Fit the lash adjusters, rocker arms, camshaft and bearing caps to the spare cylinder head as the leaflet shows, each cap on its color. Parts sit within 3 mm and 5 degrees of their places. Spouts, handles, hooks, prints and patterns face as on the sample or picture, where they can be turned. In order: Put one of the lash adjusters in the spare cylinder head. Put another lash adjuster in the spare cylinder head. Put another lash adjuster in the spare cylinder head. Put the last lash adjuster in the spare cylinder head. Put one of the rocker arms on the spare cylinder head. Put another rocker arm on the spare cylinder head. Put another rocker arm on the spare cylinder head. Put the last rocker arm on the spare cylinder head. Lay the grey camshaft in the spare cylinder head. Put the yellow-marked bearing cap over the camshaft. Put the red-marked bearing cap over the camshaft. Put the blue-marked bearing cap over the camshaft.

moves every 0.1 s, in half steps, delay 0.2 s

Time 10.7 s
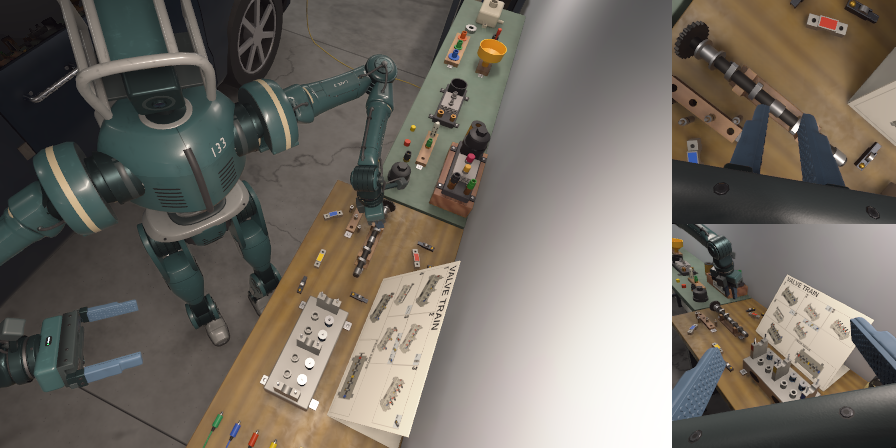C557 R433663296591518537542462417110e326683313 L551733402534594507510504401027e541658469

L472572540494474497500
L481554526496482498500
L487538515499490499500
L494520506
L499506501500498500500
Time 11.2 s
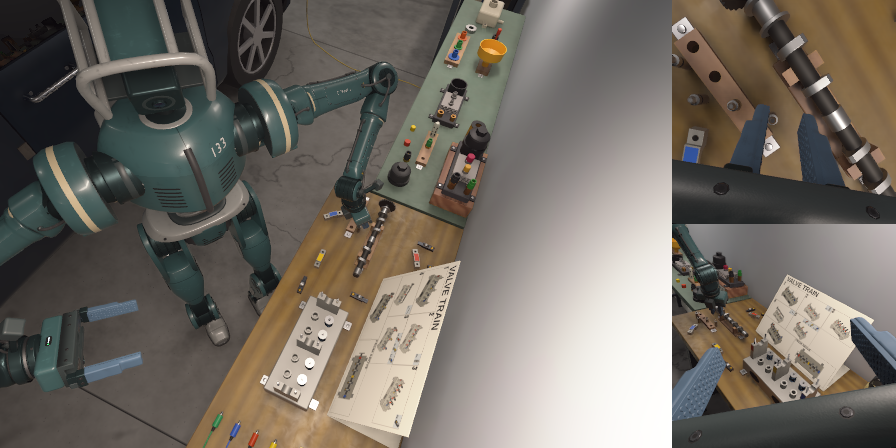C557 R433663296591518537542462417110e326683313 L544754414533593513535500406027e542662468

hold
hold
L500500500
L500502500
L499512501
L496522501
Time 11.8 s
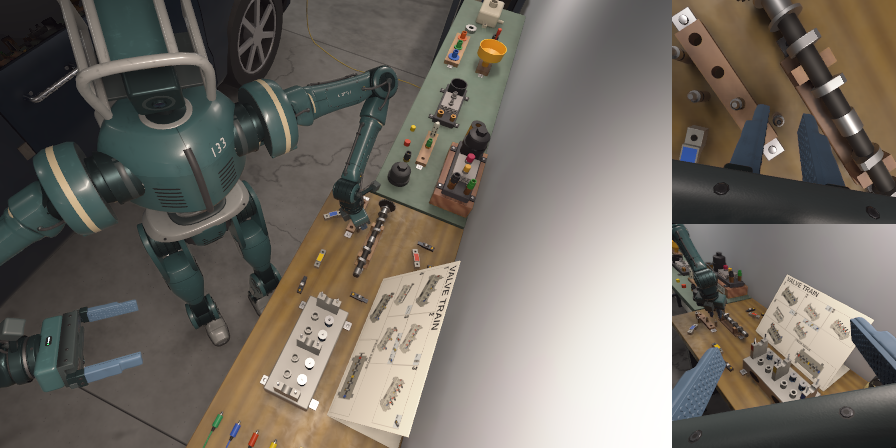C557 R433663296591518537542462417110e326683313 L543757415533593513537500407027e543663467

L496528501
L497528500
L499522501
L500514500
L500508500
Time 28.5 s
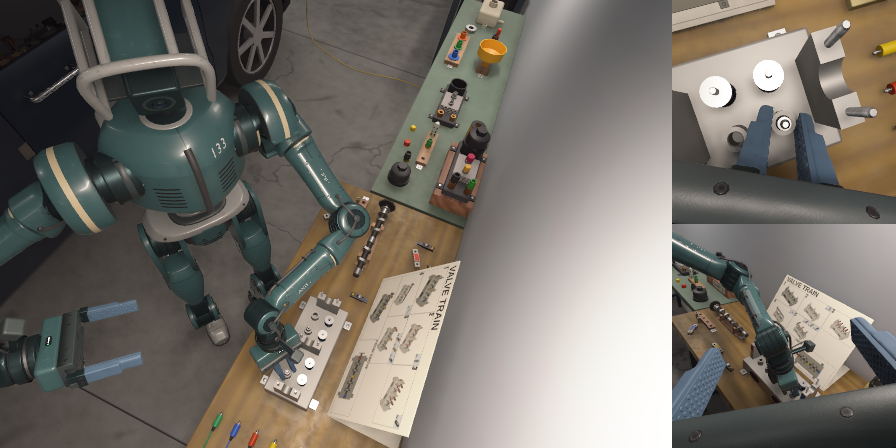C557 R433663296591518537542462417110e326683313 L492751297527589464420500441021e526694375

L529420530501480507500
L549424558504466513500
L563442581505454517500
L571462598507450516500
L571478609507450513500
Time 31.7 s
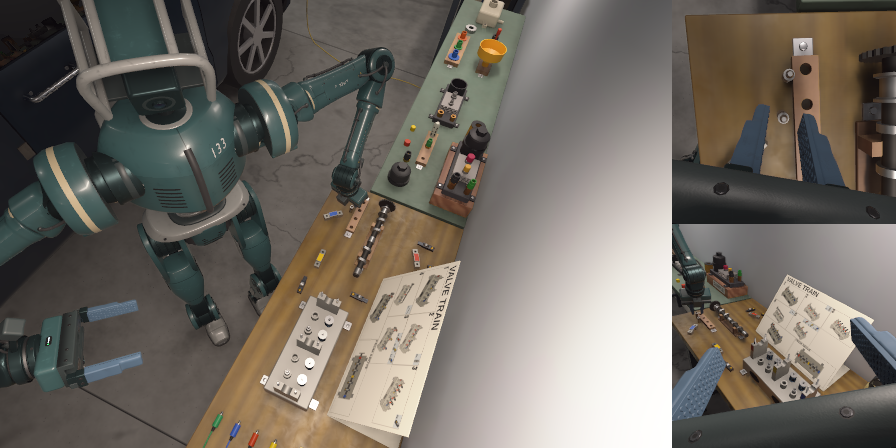C557 R433663296591518537542462417110e326683313 L536756435521594528578501438027e539653472

L503530500
L503530500
L500524500
L500518500
hold
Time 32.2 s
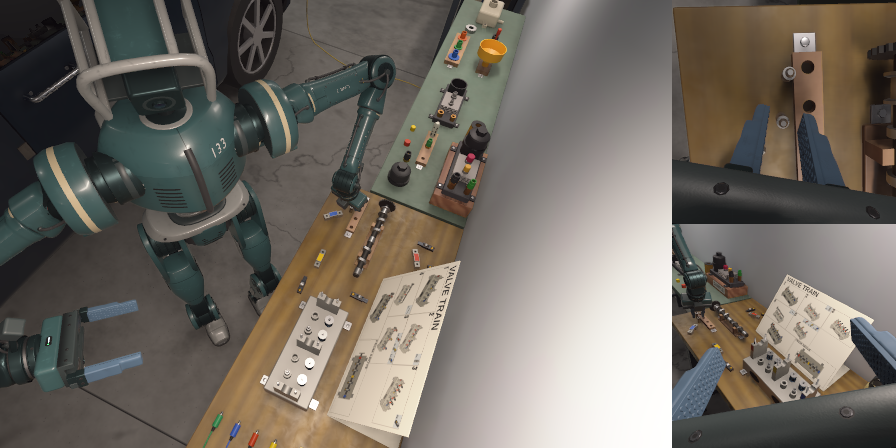C557 R433663296591518537542462417110e326683313 L536762435521594528578501438027e540657471

hold
hold
L500500500500500500473
hold
hold
hold
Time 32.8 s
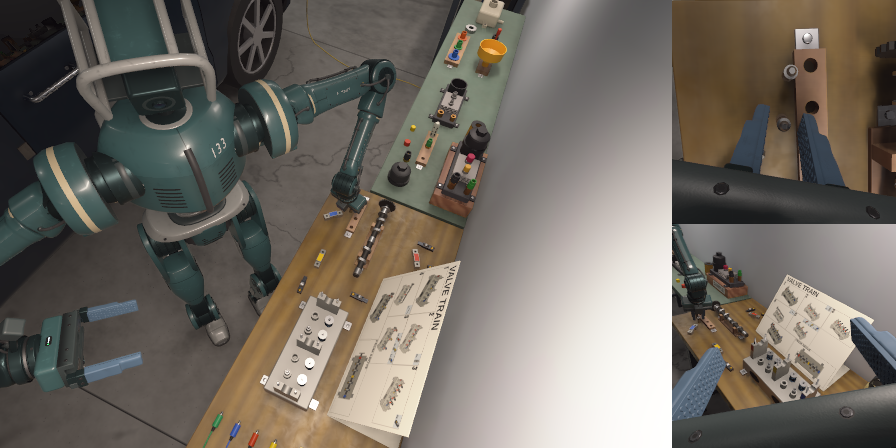C557 R433663296591518537542462417110e326683313 L536764435521594528578501438026e541659470

hold
hold
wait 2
L500478500
L500454497
L506428480499508501500e478460523
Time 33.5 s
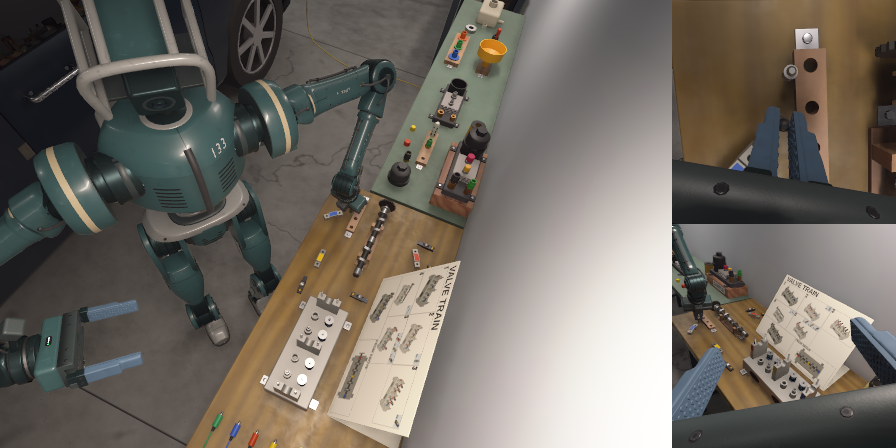C557 R433663296591518537541462417110e326683313 L536764435521594528578501438010e541659470

L511414456497518503500
L516416424497534506500
L518428394497544506500
L515438376497546506500
L508442369496544504500
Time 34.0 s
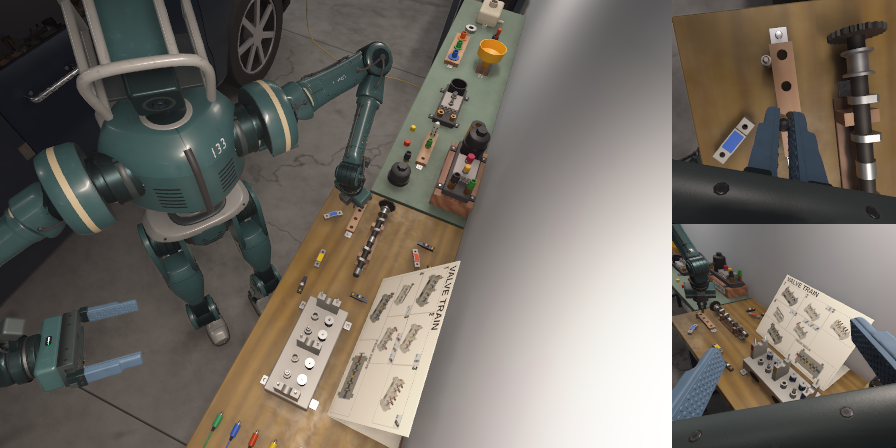C557 R433663296591518537541462417110e326683313 L538746426523594524570501428010e537652474

L498446367496542504500
L488452368497542503500
L478456366497540500500e541576384
L469460366497540500500e533566372
L461466369499540499500e521556359
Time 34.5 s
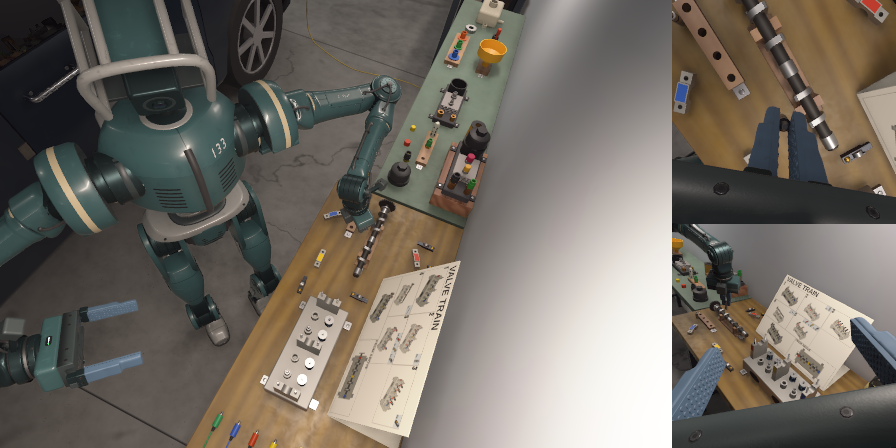C557 R433663296591518537541462417110e326683313 L538730390526596510533501406010e549674452

L450474371497540497500e513530360
L438482374496542496500e508492360
L430492379496546496500e499464363
L424512388499548496500e488474374
L423532399499548493500e475500389
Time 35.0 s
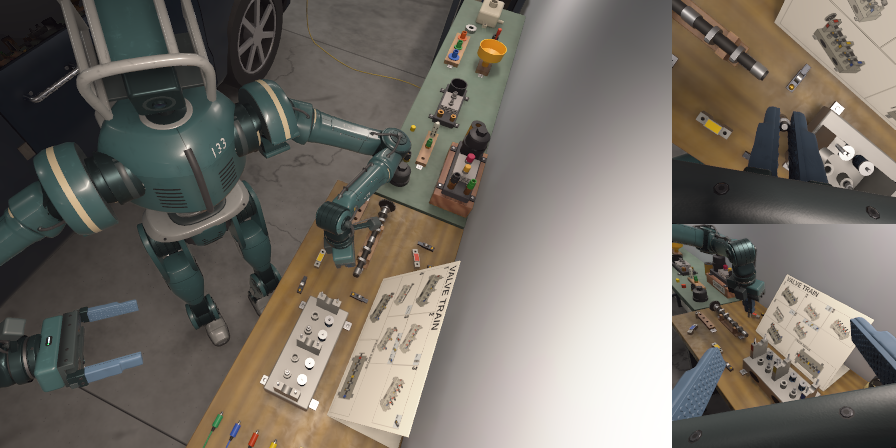C557 R433663296591518537541462417110e326683313 L528723360530595499501499400010e552680422

L433558423499542493500e470526419
L449574449499532496500e472534447
L471578475499518499500
L489570491
L497554500
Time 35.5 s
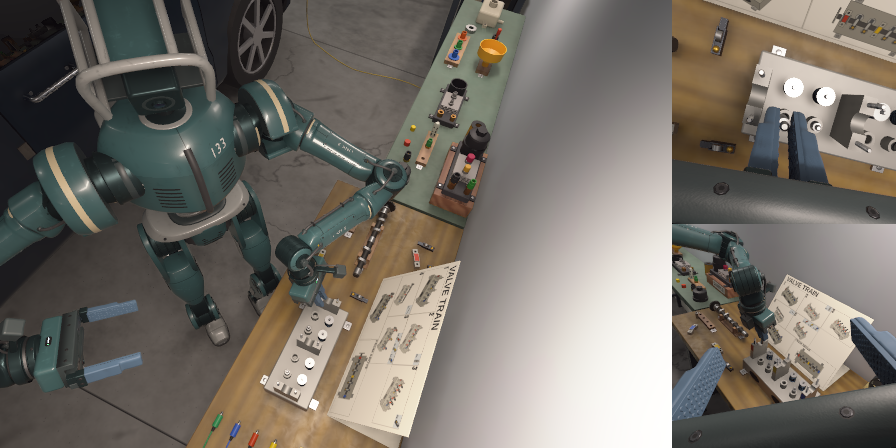C557 R433663296591518537541462417110e326683313 L510733337533593487463500407010e546680396

L499536501500500500500
L499518501
hold
hold
hold
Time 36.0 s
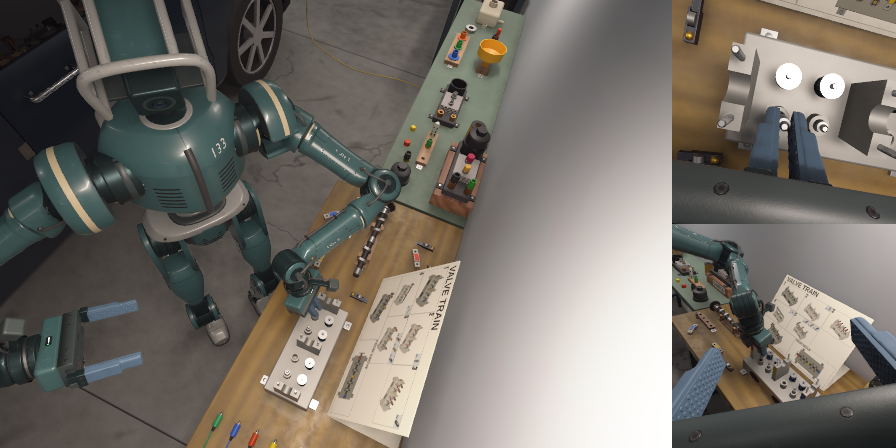C557 R433663296591518537542462417110e326683313 L509745336533593485460500408010e544686396

L501502501
L501508501
L503512503501500499500
L501512501
L500510500
L500508500
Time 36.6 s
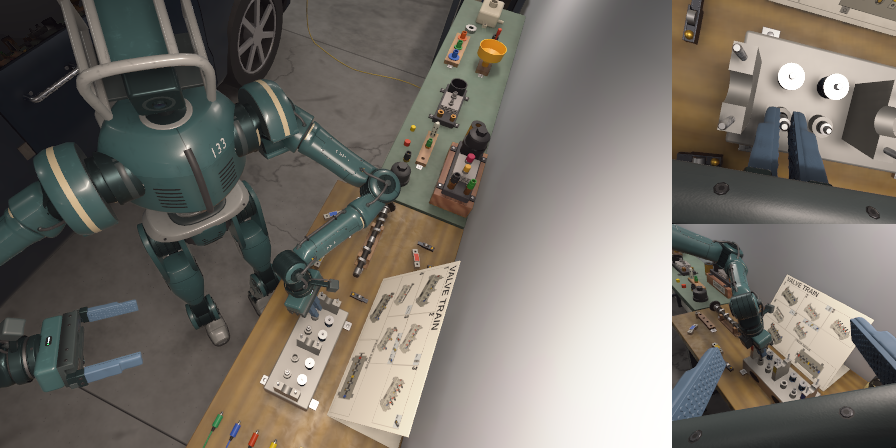C557 R433663296591518537542462417110e326683313 L509747336534593486460501408010e544687396

L500510500
L500510500
L500510500
L500510500
L500510500
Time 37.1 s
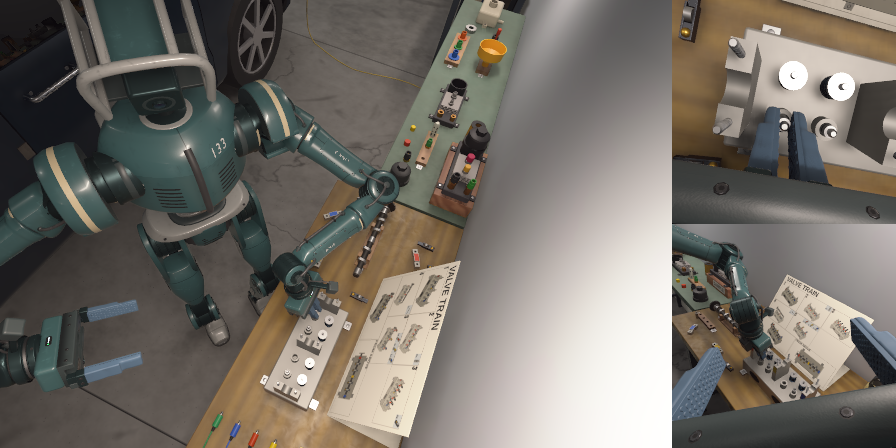C557 R433663296591518537542462417110e326683313 L509750336534593486460500408010e543688396

L500510500
L500510500
L500508500
hold
hold
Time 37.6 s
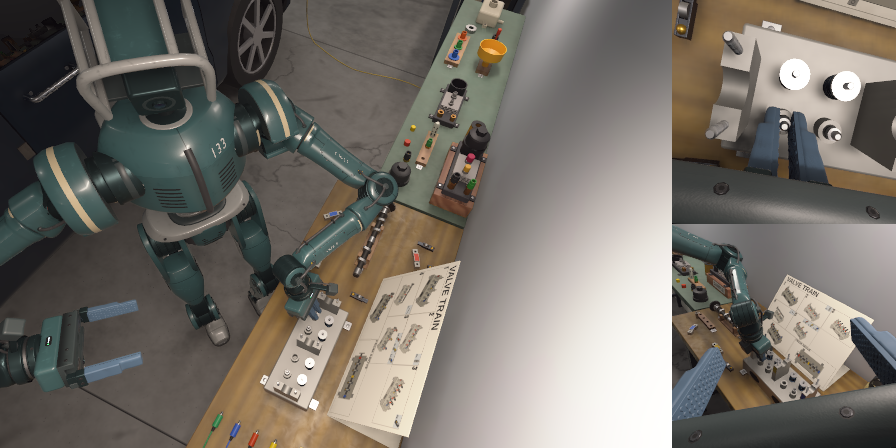C557 R433663296591518537541462417110e326683313 L509752336534593486460501408010e543689396

L500500500
hold
hold
hold
L500500500500500500511
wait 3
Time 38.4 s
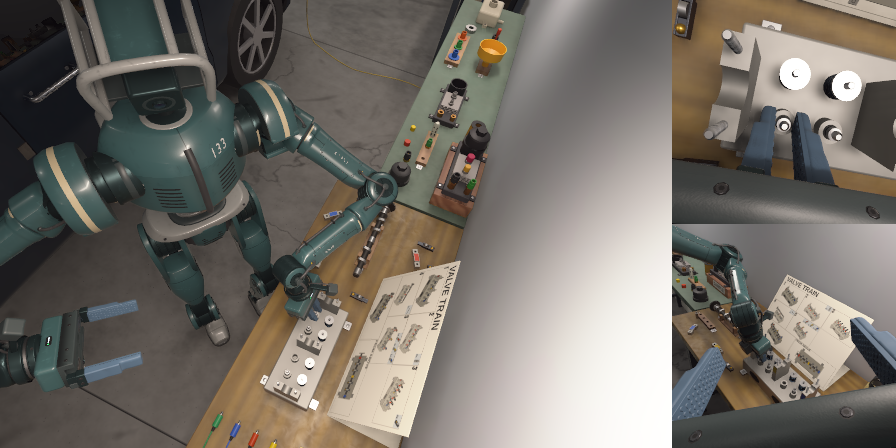C557 R433663296591518537541462417110e326683313 L509752336534593486460501408020e543689396

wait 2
L500480500
L501456501500500500506
L501424501
L504406504501498501500
L528404526501484504500
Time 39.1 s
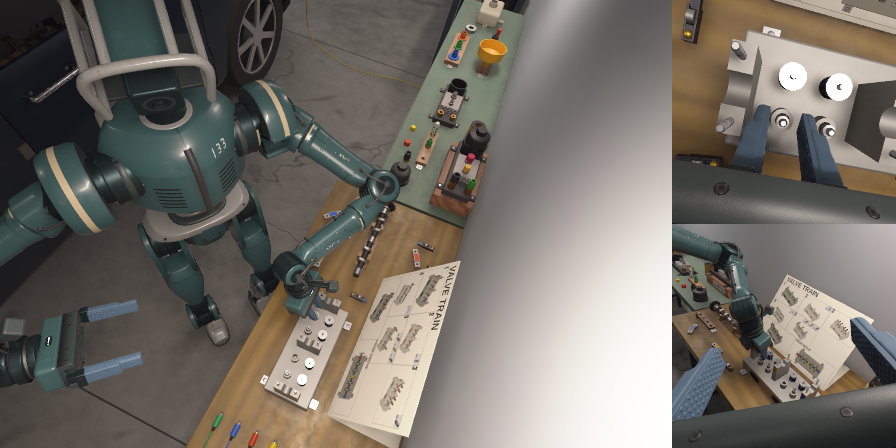C557 R433663296591518537542462417110e326683313 L509746336534593486460501408027e544687396

L554420554500468506500
L573446583501458507500
L578472600503454506500
L576490609503456503500
L571498615503458503500
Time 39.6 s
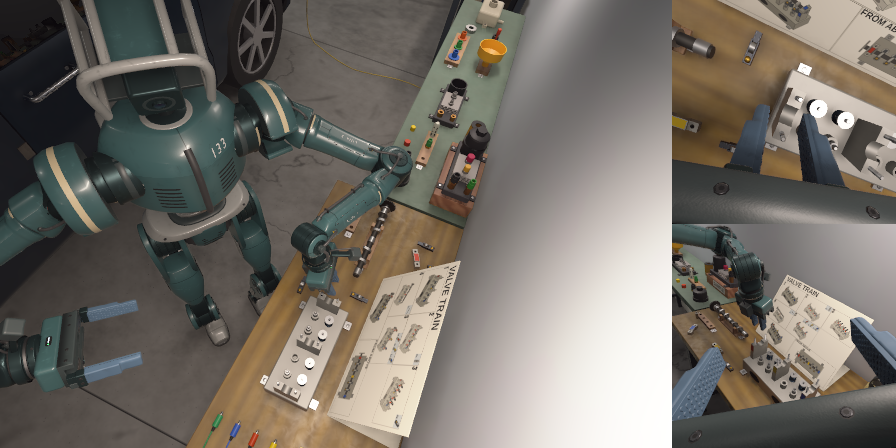C557 R433663296591518537542462417110e326683313 L521726349532595494482500402027e550677407

L565504620504460502500
L556510623503462500500
L548514626504464499500
L542516628503464497500
L533520631503464497500
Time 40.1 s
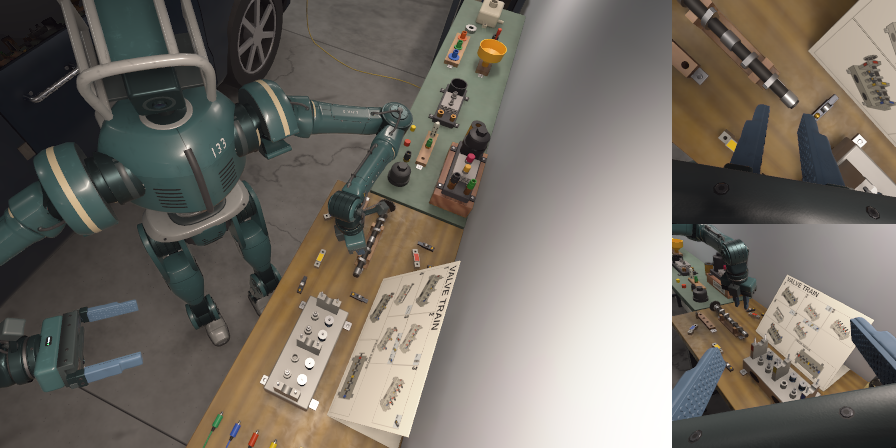C557 R433663296591518537542462417110e326683313 L539727383530595509522502402027e551670447

L526524632503464497500
L518526632504464496500
L509528632504462496500e431450590
L501532632504460493500e430450577
L494536627503458492500
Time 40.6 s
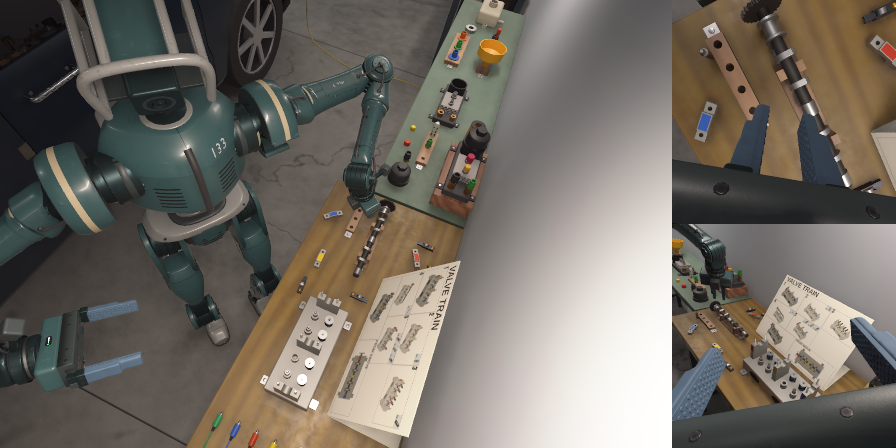C557 R433663296591518538542462417110e326683313 L545733413528594519550503413027e540659472

L487544620506456492500
L483554601506460492500
L489568561504474493500
L495574521
L500564500
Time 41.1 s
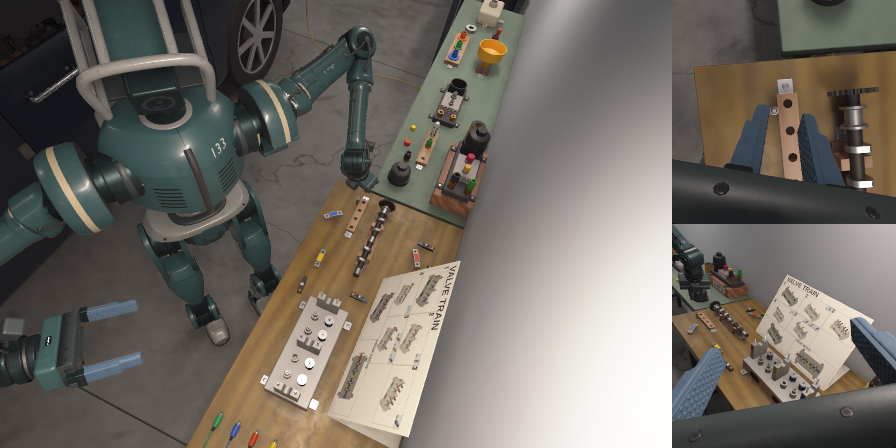C557 R433663296591518537541462417110e326683313 L542747444525591533578501438027e527648484

L501544499
L500522500
hold
L499500499
hold
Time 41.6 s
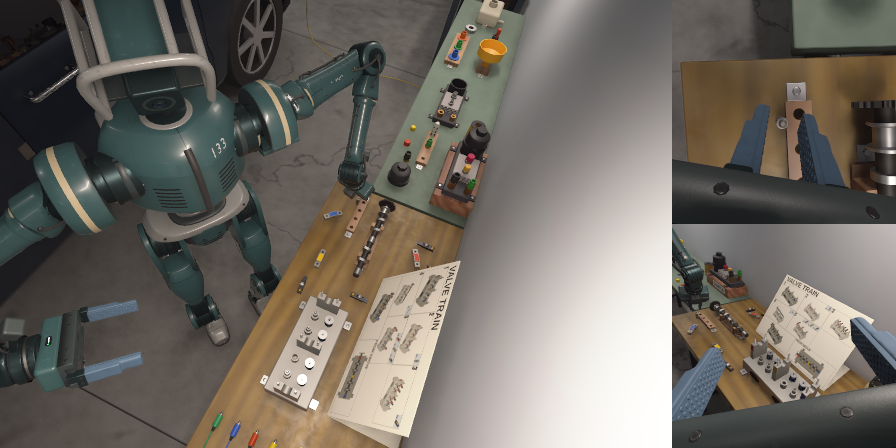C557 R433663296591518537542462417110e326683313 L542757444525591533579501438027e533653479

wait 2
L501510499
L503522497499502499500
L500528497
L500526500
L500520500
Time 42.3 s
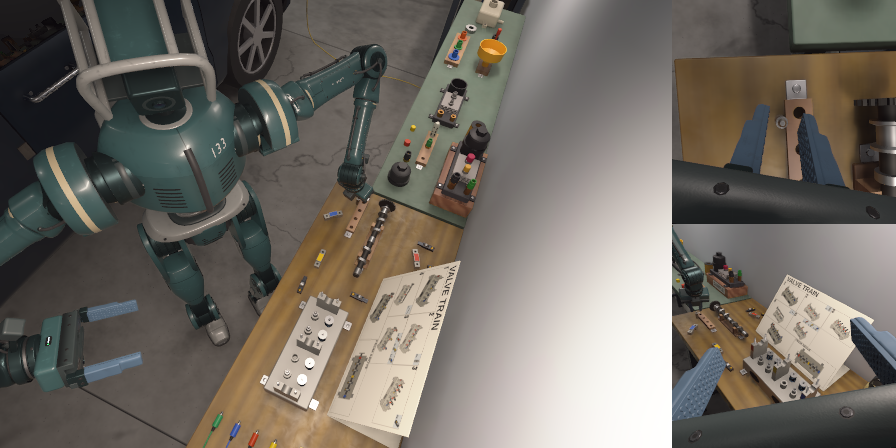C557 R433663296591518537541462417110e326683313 L542760444526591533578500438027e534655478

L500516500
hold
hold
hold
L500500500500500500473
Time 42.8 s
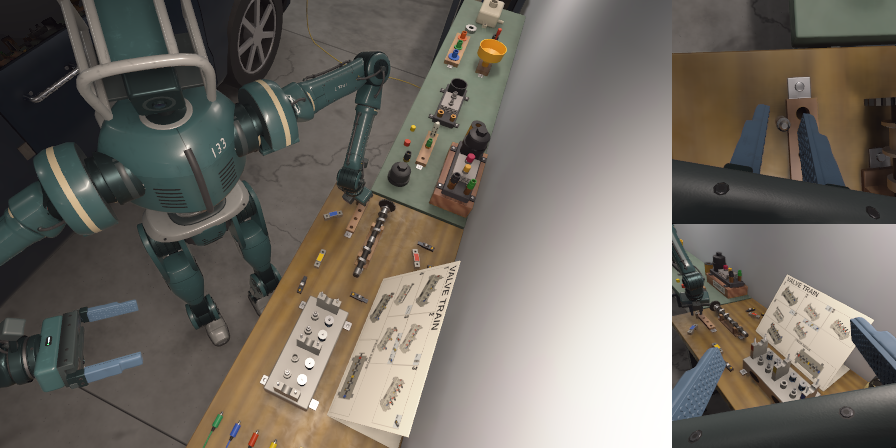C557 R433663296591518537542462417110e326683313 L542764444526591533578500438027e537657475

hold
hold
hold
hold
hold
hold
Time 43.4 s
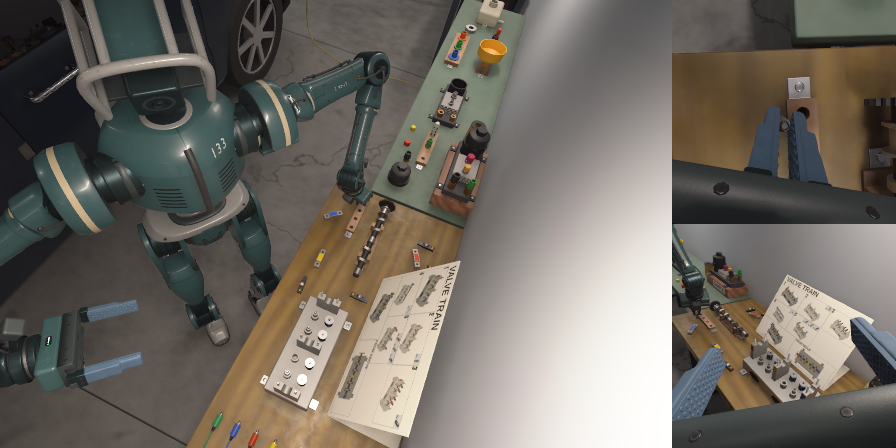C557 R433663296591518537541462417110e326683313 L542764444526591533578500438010e537657475

hold
L500478500
L500452500e472476529
L499420499e454464544
L500402489500504500500
L504410446498518504500
L507432403498532507500
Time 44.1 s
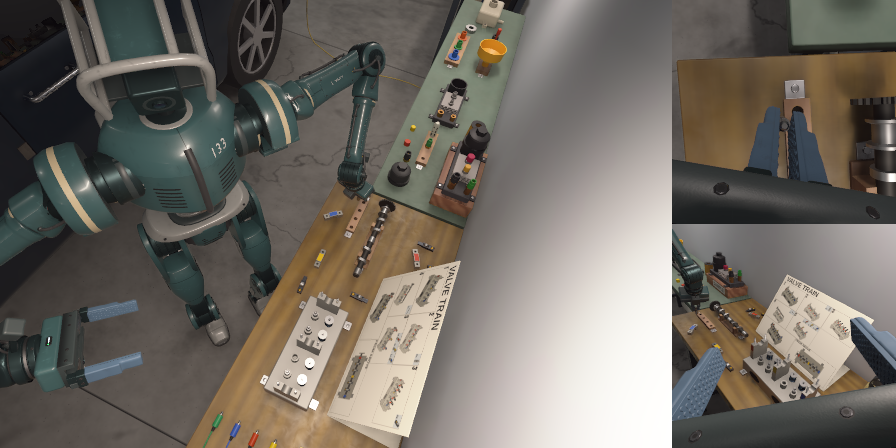C557 R433663296591518537542462417110e326683313 L542752443526591532578500437010e529651483

L505452371496540507500
L499462363496540507500
L492468361496536504500
L488470362497532503500
L482472362497532503500
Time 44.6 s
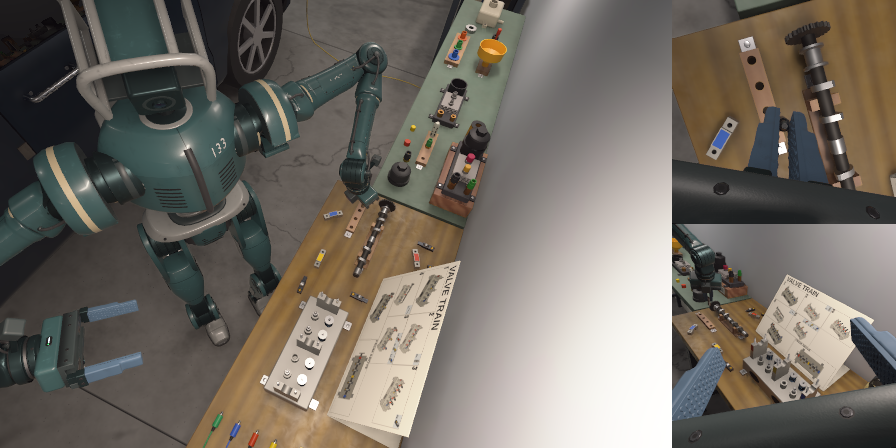C557 R433663296591518537541462417110e326683313 L543737419529593523559502419010e536657476

L477474362497532503500
L468476365496530501500e540540365
L464478366497528500500e530528361
L460480367499528499500
L455482369499530499500
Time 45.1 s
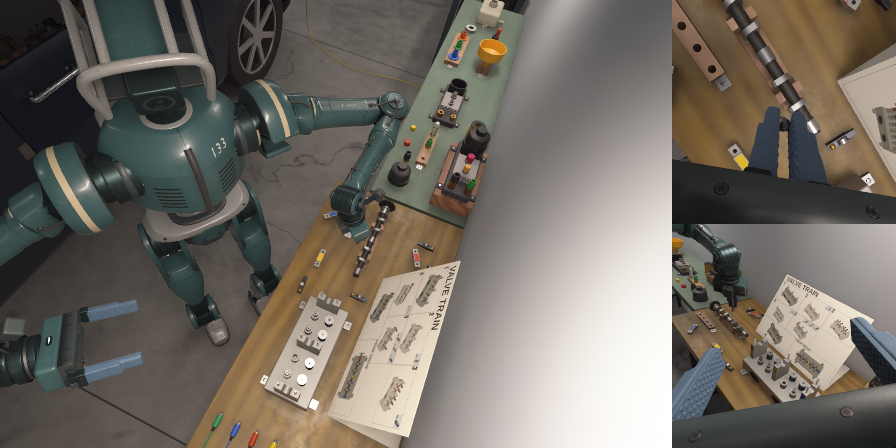C557 R433663296591518537541462417110e326683313 L537729381532594511531500405010e553672438

L450484369497530500500e492506364
L445486370497530500500e484484367
L440488373497530497500
L435492377497532497500
L430498379499534496500
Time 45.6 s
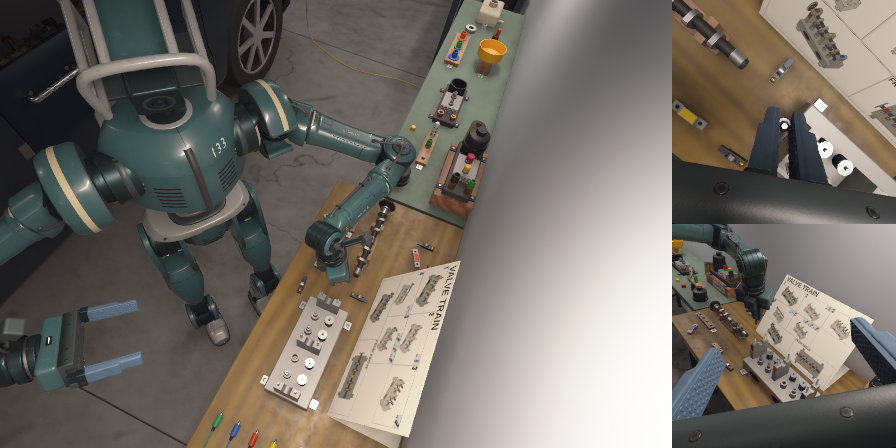C557 R433663296591518537541462417110e326683313 L524725347535594502506500400010e550672402

L425504383497536494500
L422514389499540493500
L423526399499540493500
L437548425499532493500
L457568452497522494500
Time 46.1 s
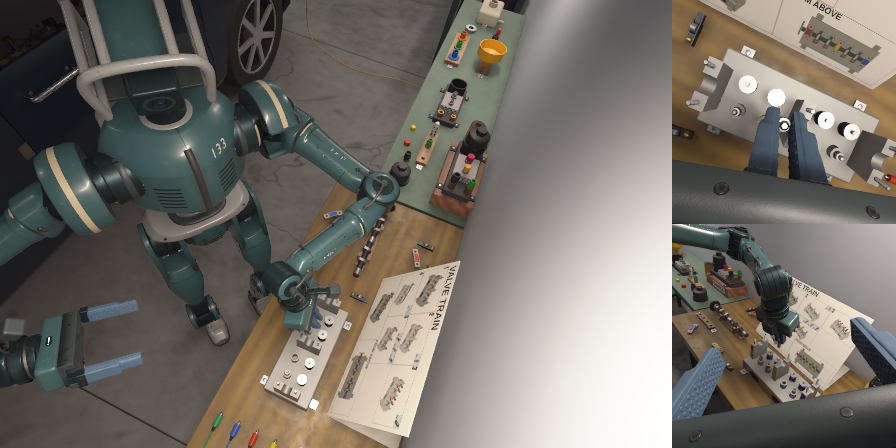C557 R433663296591518537541462417110e326683313 L505726316538592490474500404010e534673375

L479576478499512499500
L494570494
L500554500e494522503
L500536500e496512501
L499518501e499506501
